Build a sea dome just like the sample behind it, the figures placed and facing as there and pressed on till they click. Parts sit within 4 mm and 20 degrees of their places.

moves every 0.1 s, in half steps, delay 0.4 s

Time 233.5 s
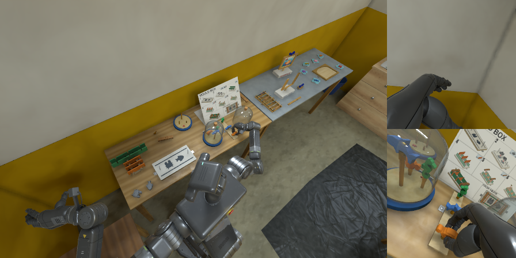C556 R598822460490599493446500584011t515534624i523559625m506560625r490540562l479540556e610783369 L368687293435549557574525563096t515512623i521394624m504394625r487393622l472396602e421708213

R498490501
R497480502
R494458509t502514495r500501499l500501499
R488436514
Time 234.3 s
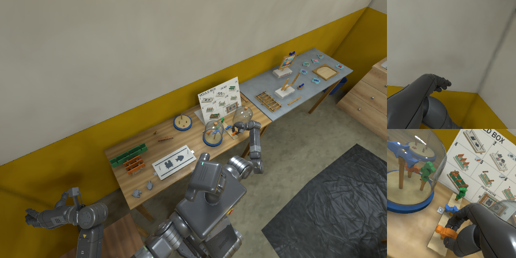C556 R598816461490599493446500584010t514534624i523559625m506560625r490541557l478541552e611781371 L368687293435549557574525563096t515512623i521394624m504394625r487393622l472396602e421708213

R442414535
R432422534
R423432535
R418444534
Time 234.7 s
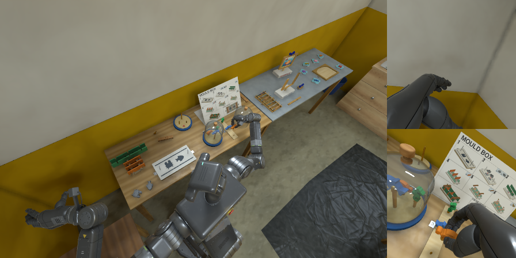C556 R590795468490599493446500584010t515534624i523558625m506560625r490542556l478542551e613775380 L368687293435549557574525563096t515512623i521394624m504394625r487393622l472396602e421708213

R412458532
R407470531
R402484531
R399494531
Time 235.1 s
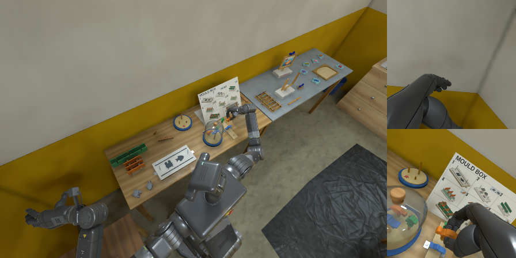C556 R577783473490599493446501584010t515534624i523558625m506560625r490542556l478542551e610768392 L368687293435549557574525563096t515512623i521394624m504394625r487393622l472396602e421708213

R396504528
R393514525
R397524523501500502500
R399534522
